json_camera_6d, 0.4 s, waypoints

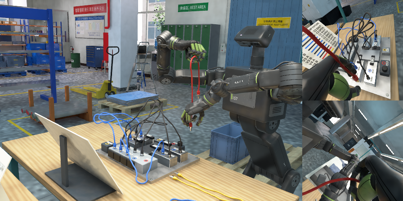R 220 -173 1245, 35 89 -30, 73 -46 -50, 0, tips 16 40 106, 19 49 108, 7 45 63, -10 43 56, -22 42 51. L 193 106 1284, 0 88 48, 99 6 -10, 31, tips 15 -24 124, 23 -69 125, 6 -70 125, -10 -40 66, -22 -39 59. Base. Camera 612, 3 -97 -23
{"right": {"position": [0.220, -0.173, 1.245], "rotation": [0.583, 0.044, 0.811, 0.735, -0.455, -0.503], "gripper": 0.000, "thumb": [0.016, 0.040, 0.106], "index": [0.019, 0.049, 0.108], "middle": [0.007, 0.045, 0.063], "ring": [-0.010, 0.043, 0.056], "little": [-0.022, 0.042, 0.051]}, "left": {"position": [0.193, 0.106, 1.284], "rotation": [0.119, -0.476, 0.872, 0.993, 0.058, -0.104], "gripper": 0.031, "thumb": [0.015, -0.024, 0.124], "index": [0.023, -0.069, 0.125], "middle": [0.006, -0.070, 0.125], "ring": [-0.010, -0.040, 0.066], "little": [-0.022, -0.039, 0.059]}, "base": [0.000, 0.000, 0.000]}

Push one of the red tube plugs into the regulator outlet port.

{"right": {"position": [0.220, -0.173, 1.245], "rotation": [0.583, 0.044, 0.811, 0.735, -0.455, -0.503], "gripper": 0.000, "thumb": [0.019, 0.046, 0.103], "index": [0.021, 0.044, 0.104], "middle": [0.007, 0.044, 0.063], "ring": [-0.010, 0.043, 0.056], "little": [-0.021, 0.041, 0.051]}, "left": {"position": [0.190, 0.108, 1.287], "rotation": [0.119, -0.476, 0.871, 0.993, 0.058, -0.104], "gripper": 0.019, "thumb": [0.015, -0.029, 0.124], "index": [0.023, -0.062, 0.125], "middle": [0.006, -0.063, 0.125], "ring": [-0.010, -0.040, 0.067], "little": [-0.022, -0.039, 0.059]}, "base": [0.000, 0.000, 0.000]}
